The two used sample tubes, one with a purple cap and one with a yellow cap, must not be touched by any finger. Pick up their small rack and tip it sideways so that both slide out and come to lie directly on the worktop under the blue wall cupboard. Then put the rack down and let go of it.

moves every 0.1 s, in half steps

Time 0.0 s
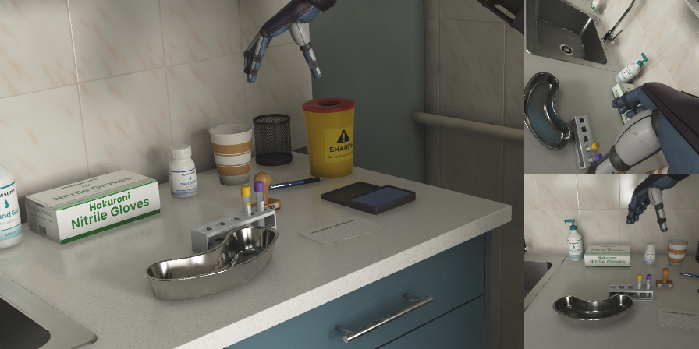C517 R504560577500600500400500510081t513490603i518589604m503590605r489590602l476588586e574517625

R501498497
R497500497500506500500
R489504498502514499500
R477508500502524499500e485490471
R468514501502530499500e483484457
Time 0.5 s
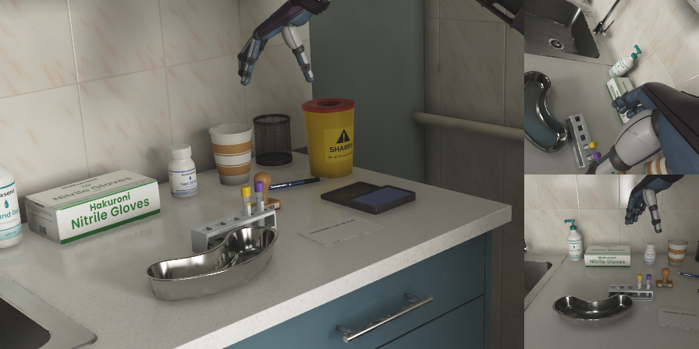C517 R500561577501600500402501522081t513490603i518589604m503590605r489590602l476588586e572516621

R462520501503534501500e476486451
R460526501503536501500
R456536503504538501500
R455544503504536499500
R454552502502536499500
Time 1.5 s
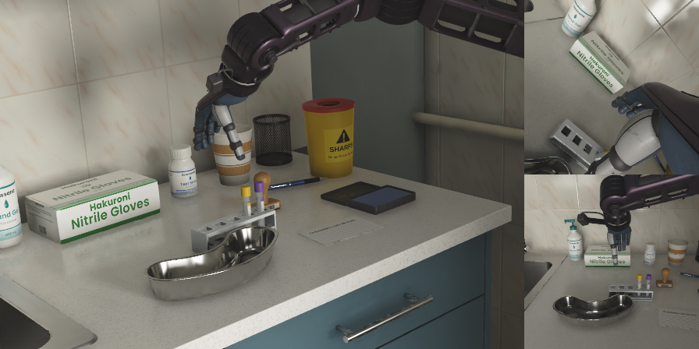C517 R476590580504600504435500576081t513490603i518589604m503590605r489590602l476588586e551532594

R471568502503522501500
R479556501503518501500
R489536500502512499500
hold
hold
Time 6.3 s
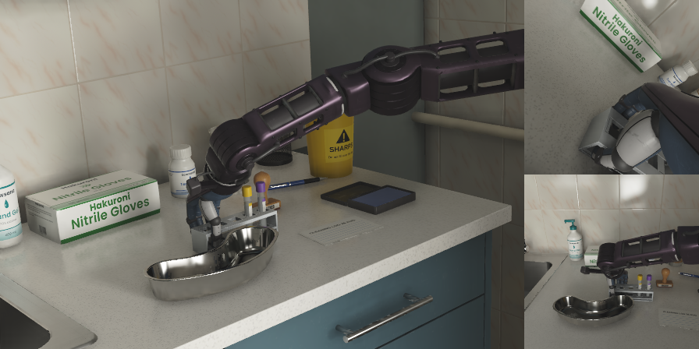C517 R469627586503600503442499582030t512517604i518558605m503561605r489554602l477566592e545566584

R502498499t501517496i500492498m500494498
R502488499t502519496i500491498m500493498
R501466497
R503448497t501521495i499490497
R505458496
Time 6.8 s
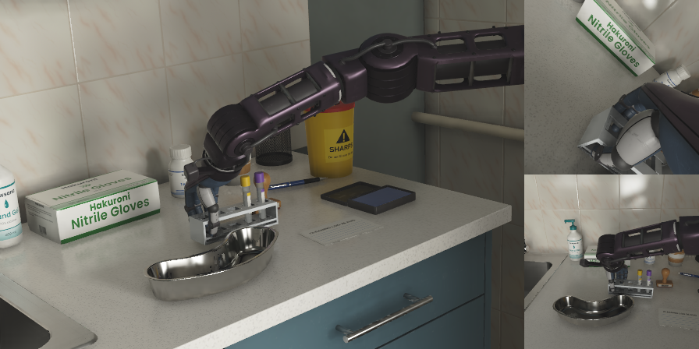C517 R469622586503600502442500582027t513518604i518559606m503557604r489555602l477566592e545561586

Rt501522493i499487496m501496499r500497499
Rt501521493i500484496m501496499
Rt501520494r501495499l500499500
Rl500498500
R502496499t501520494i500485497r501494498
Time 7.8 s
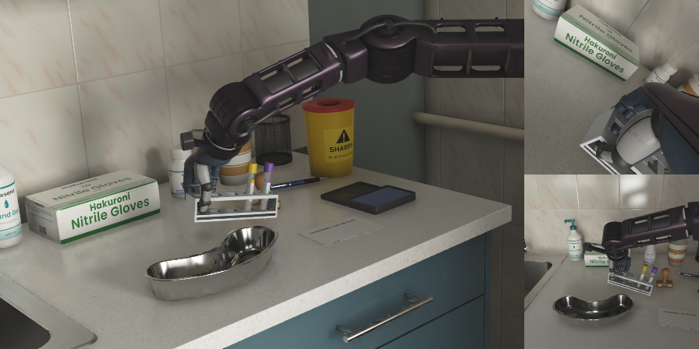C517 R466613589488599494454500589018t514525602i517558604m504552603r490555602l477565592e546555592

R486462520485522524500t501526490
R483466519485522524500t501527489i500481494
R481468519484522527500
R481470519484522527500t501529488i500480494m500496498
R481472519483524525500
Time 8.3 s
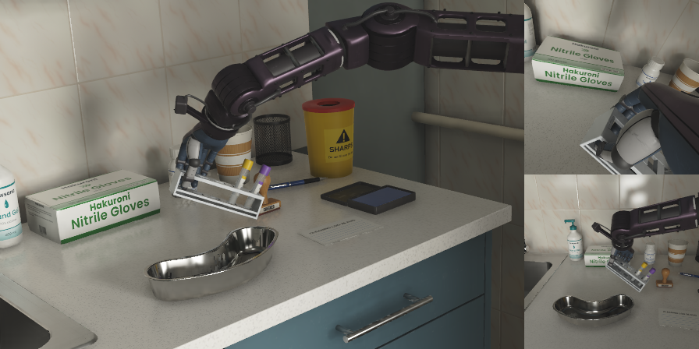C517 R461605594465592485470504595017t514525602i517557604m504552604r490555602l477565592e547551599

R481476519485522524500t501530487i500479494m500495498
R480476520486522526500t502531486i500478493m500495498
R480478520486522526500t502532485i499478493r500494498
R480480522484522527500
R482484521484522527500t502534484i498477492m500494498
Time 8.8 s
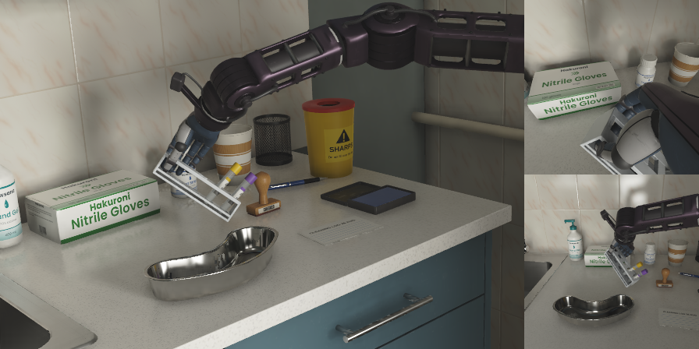C517 R453599601439577483490514598017t514525602i517558604m504552603r489554601l477565592e548551601

R484486521486524526500
R485488518485522524500t503535482i500476491m500494497
R487490517484522527500
R489490517484522527500
R491492516484522527500
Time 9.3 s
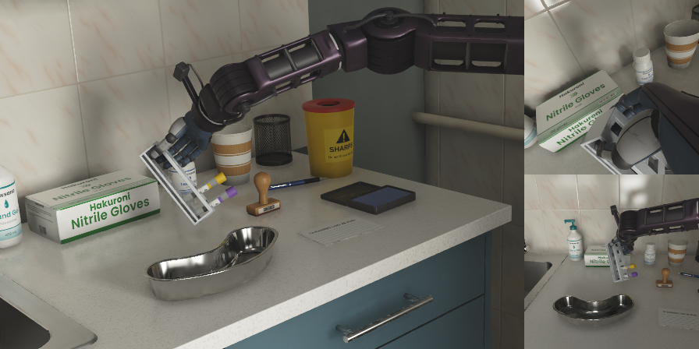C517 R449596606419558488505528596016t514525602i518557604m504551602r489555601l477565592e548553602

R493496515486522526500
R497500516485522524500
R499502515484522527500t502534483i499477492l500497500
R501502515484522527500
R505504513484522527500
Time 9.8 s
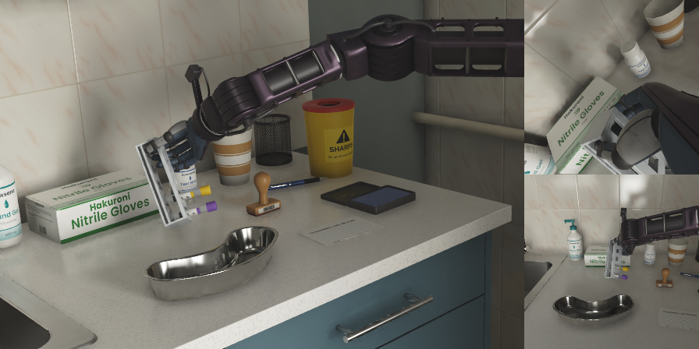C517 R447596611407536499515543589016t514525602i518557604m504551602r489555601l477565592e548556602

R508508512484522527500
R512510511484522527500
R514512510483522525500
R516512509483522525500
R519510506484522527500
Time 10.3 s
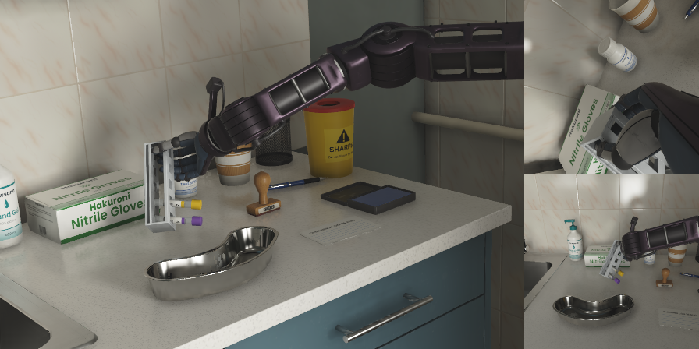C517 R450598615402514515520560578016t514525602i518557604m504551602r489555601l477565592e548559604

R523510505484522527500
R525512504484522527500e499510503
R527516503484522527500e501510502
R530520500484522527500
R530524500484522527500
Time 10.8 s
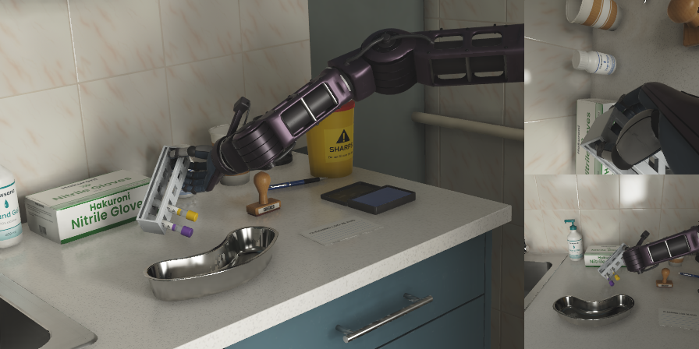C517 R456602617406493534517574564016t514525602i518557604m504551602r489555601l477565592e549562606

R530524500483522525500
R527522497485520522500
R524520496487518522500
R520516495490514519500
R514512497492512513500e498506488
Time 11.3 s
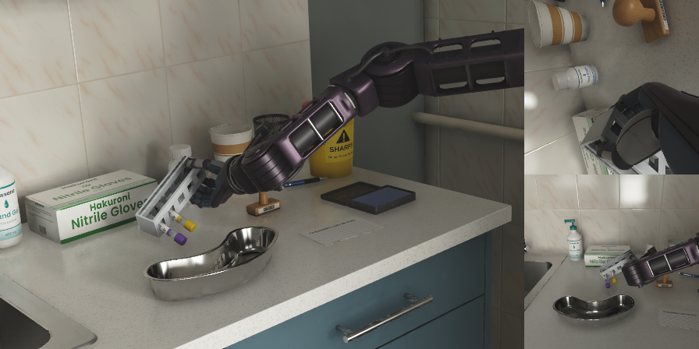C517 R462608617415481549511584553016t514525602i518557604m504551602r489555601l477565592e549568605

R501504502494508508500e496500482
R486494509
R476488515
R474488518
R484492510
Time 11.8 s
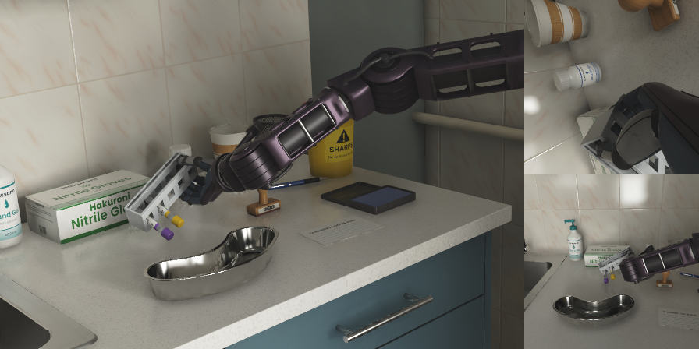C517 R458607621417480552511585551016t514525602i518557604m504551602r489555601l477565592e548569600

hold
hold
R502496499
hold
R503496497501500502500
R506494494506500506500t502534484i498477493l501496500
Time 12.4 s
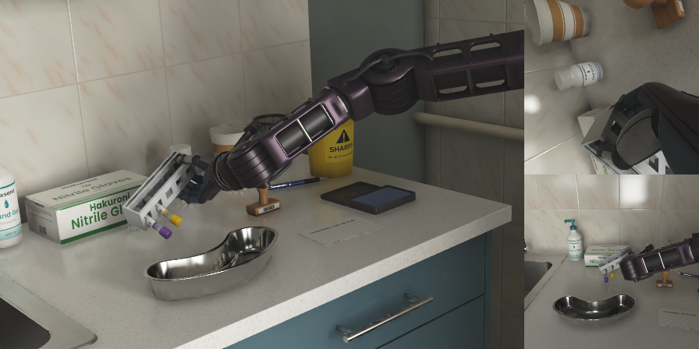C517 R457606621417479552511585551016t514525602i518557604m504551602r489555601l477565592e548569600

R511490490513502512500
R514490486516504515500
R514490486516504515500
R512492487515504514500
R513492489514504514500
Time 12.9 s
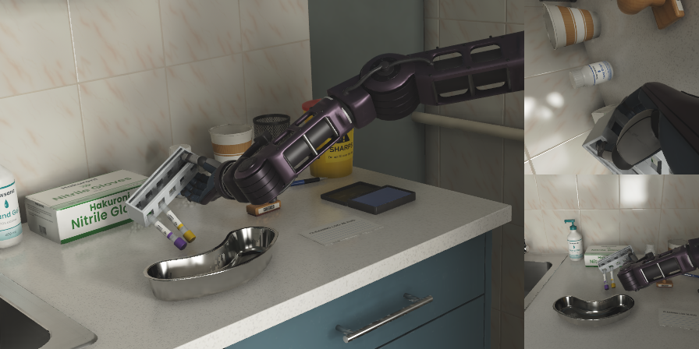C517 R460604619422463550503579562016t513526602i514558604m503551602r489554601l477564592e547572598

R511492490513502512500
R508492493510502509500
R497494499
R489494506
R483492510501500502500
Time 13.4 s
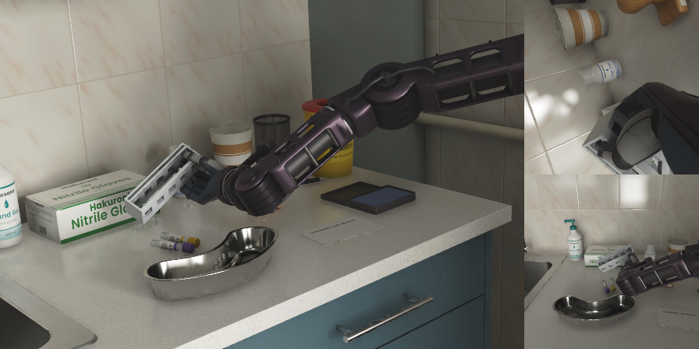C517 R460602618425455549499574567016t513526602i514558604m503551602r489554601l477564592e547575594

R479490512t502533485i503475492l500497500
R487492507
hold
R501498497
hold
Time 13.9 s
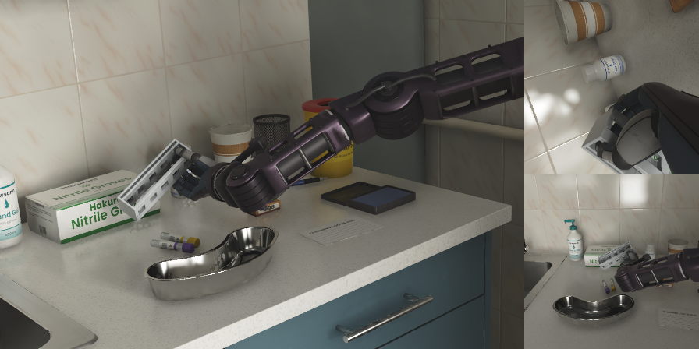C517 R457601620426454548498574567016t513525602i519557605m504551602r490554601l478565592e547578590

Ri498477492
hold
hold
R504496499
R506496498
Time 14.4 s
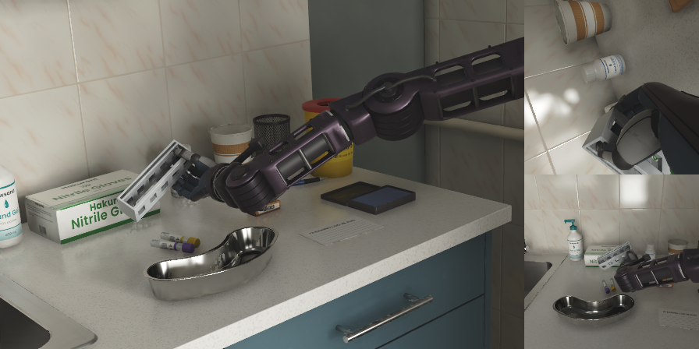C517 R457601620425454548498574567016t513525602i517557604m504551602r490554601l477565592e547578590

hold
hold
hold
R504490499504498492500
R506482498507494483500t504533485m500495499l498496500
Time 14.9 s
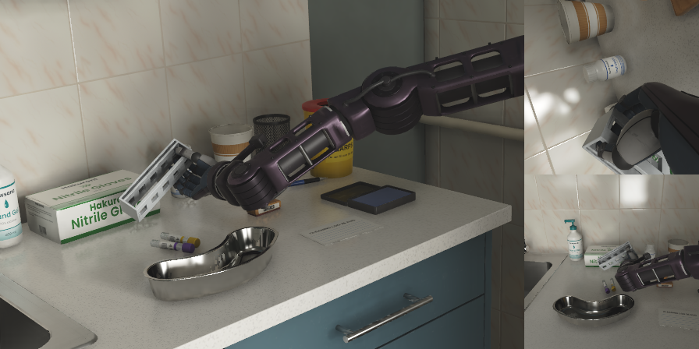C517 R457600620423456547500573568016t513525602i517557604m504551602r490554601l477565592e547576592

R508474499508490476500
R508472499511488471500
R508470497511488466500
R509474495513488466500
R511476494511488466500
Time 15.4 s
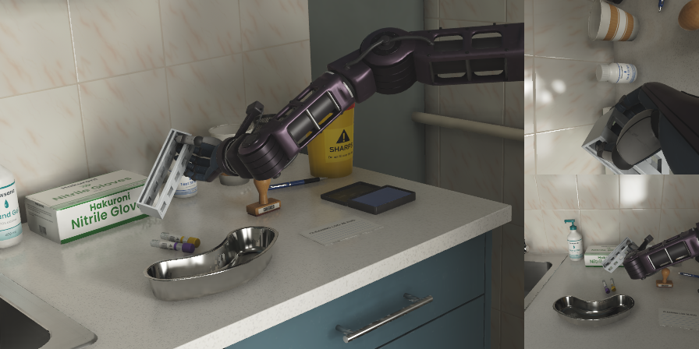C517 R459595619409477534512564576016t513525602i517557604m503551603r489554601l476564592e548562604

R509478497511488466500e507448521
R509480497512488468500e509454518
R508482493512488468500
R510486492509488467500
R508486493509486467500m500494497l500496500
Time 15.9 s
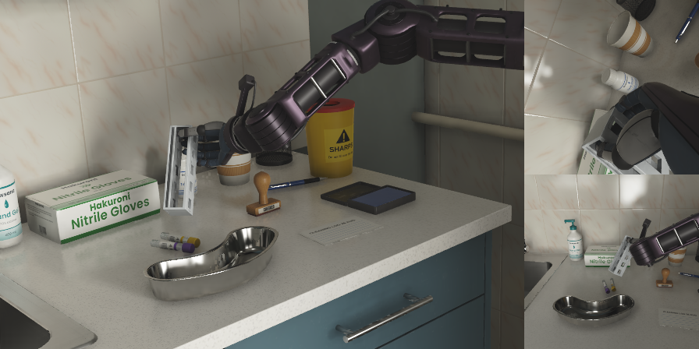C517 R461592618403503523521551583016t513525602i517557604m503551603r489554601l476564592e551551610

R508488493511486466500
R510492492511486466500
R509496490509486467500
R509496490509486467500e507492513
R509498490509486467500
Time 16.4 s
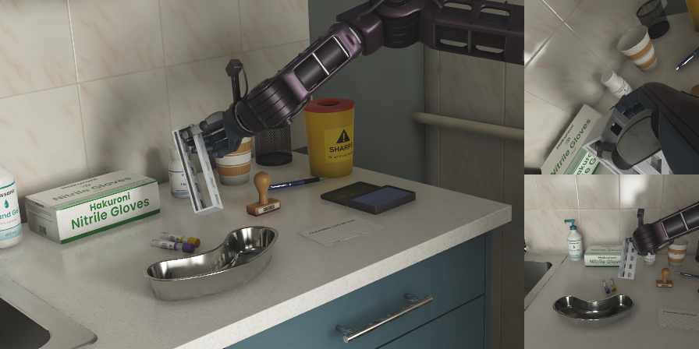C517 R463592616406532512523536590016t513525602i517557604m503550602r489554601l477564592e553544613

R509502490509486467500
R509504488511486466500
R509508488512484468500
R509510488510484469500
R509510488509484467500
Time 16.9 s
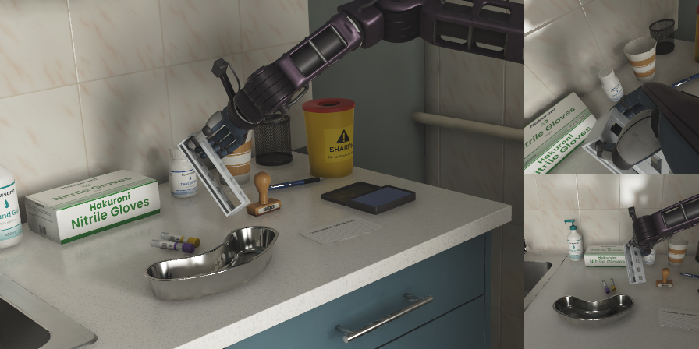C517 R465595613418558504519521596016t514525602i517557604m503550602r489554601l477564592e554542613

R509512488509484467500
R508516487509484467500
R510520486509484467500
R510520486510484469500
R510522486510484469500t502533486m501495499
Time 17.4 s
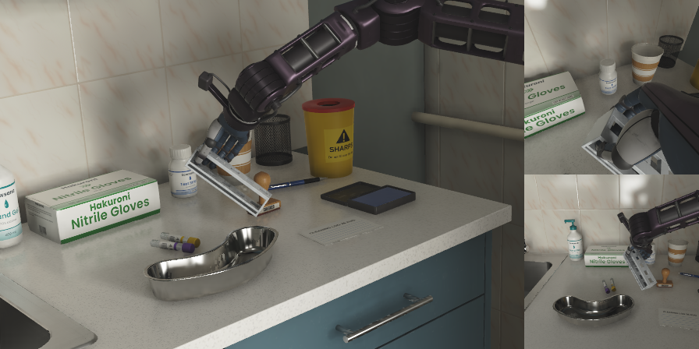C517 R467601610439579499509508599016t514525602i517557604m503550602r489554601l477564592e552543610

R509524484512484468500
R509526484512482468500
R510528486509482467500
R510530486509484467500
R510532486510484469500
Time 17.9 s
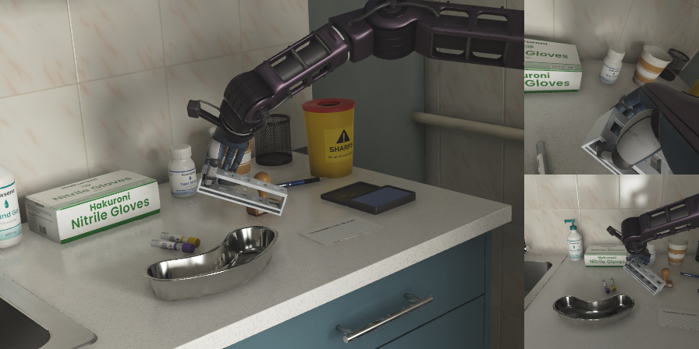C517 R470609607465594499494498600016t514525602i517557604m504551603r489554601l477564592e549547604

R507532485511482471500
R507534485512482468500
R509536484512482468500
R510536486513482470500
R509534488509486478500
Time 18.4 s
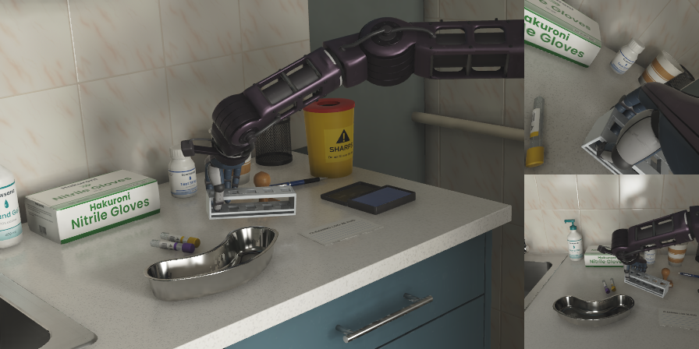C517 R473619604492599506477492597016t514525602i517557604m504551603r489554601l477564592e546556595

R508532493507490483500
R509532495
R507530495
R506520498
R504512499
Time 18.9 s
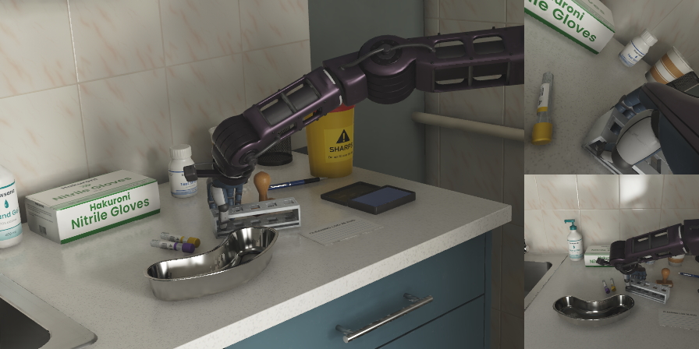C517 R474627603497600507473492596016t514525602i517557604m504551603r489554601l477564592e545563591

hold
R501500497
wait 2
Rt501525491i500482495m500496498r500497500l500497500
Rt500509498i500494499m500498499r500499500l500499500
Rt500499500i500501500m500501500r500501500l500501500
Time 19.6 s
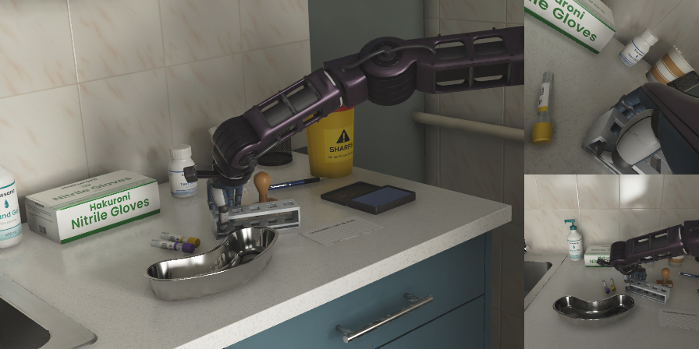C517 R474627603497600507473492596017t514525602i518557605m504551603r489554601l477564592e545564591

Rt500497500i500503500m500503500r500503500l499503500
Rt500496500i500505500m500505500r500505500l500504500
Rt499481502i500518501m500518502r500519500l499513499
Rt499470502i500526500m500524503r500524500l500514498
Rt498466500i500519500m500522502r500519500l500509498
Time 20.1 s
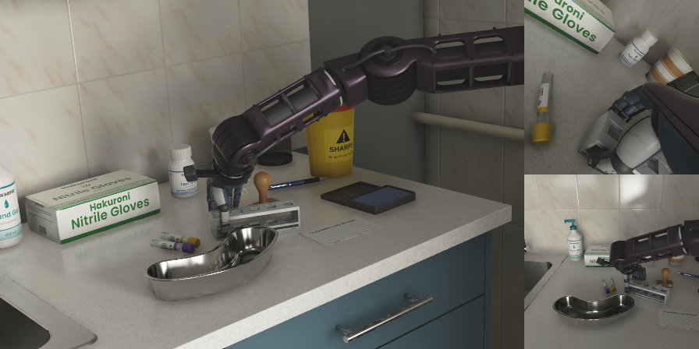C517 R474627603497600507473492596049t514510604i517575606m504568605r489572602l476577591e545563591

Rt499478498i500506499l500505498
Rt500499499i500498500r500503500
R503496497t500507501
R504484499t500507501
R504468499t500504501m500501500
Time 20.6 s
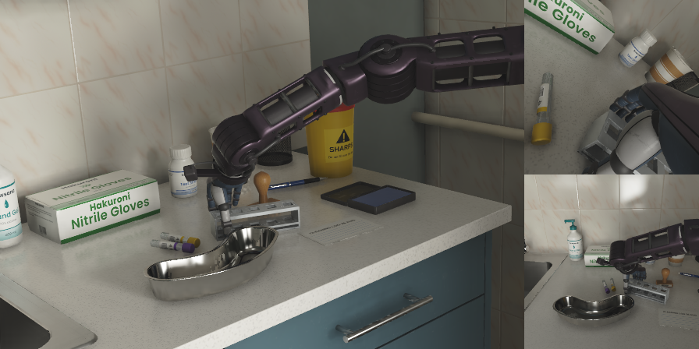C517 R474625603497600508473492596071t513497604i517581605m504580606r489581602l476582589e545563592

R506448498
R511432496
R523418494503500508500
R538414495503500514500
R558418490504500522500e538390552
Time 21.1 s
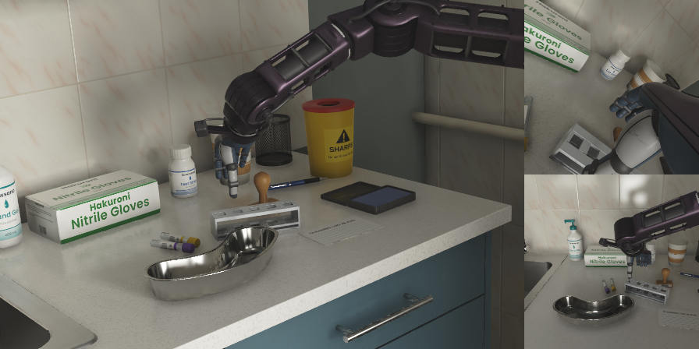C517 R479607602490599509474489596070t513498605i517581605m504581606r489581602l476582589e548546600

R573432489504500528500e545390541
R574452488502500525500e541414532
R562470489502500518500e532442518
R536486494e518466504
Re506488500
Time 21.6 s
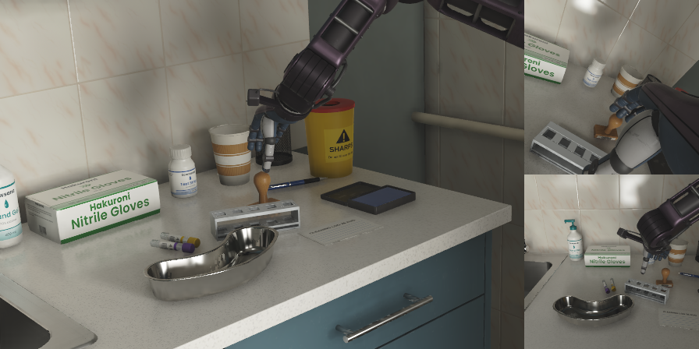C517 R493597600473596511476482595070t513498605i517581605m504581606r489581602l476582589e558526607

hold
hold
hold
hold
hold
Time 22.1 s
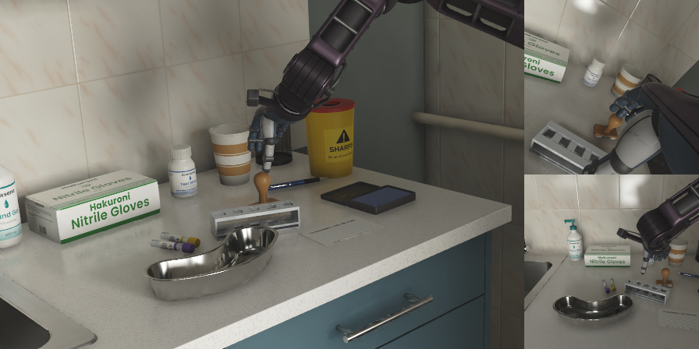C517 R493597600474596511476482595070t513498605i517581605m504581606r489581602l476582589e558526607

hold
hold
hold
hold
hold
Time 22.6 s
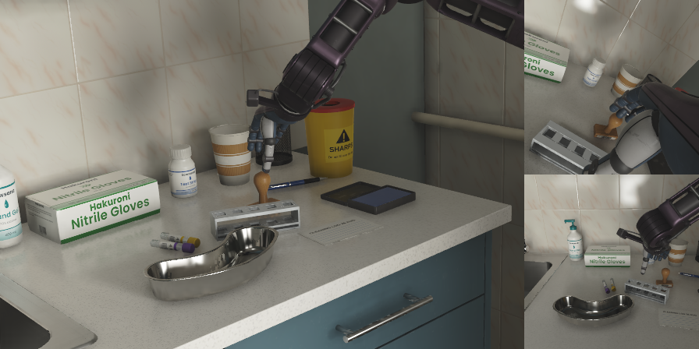C517 R493597600474596511476482595070t513498605i517581605m504581606r489581602l476582589e558526607

done
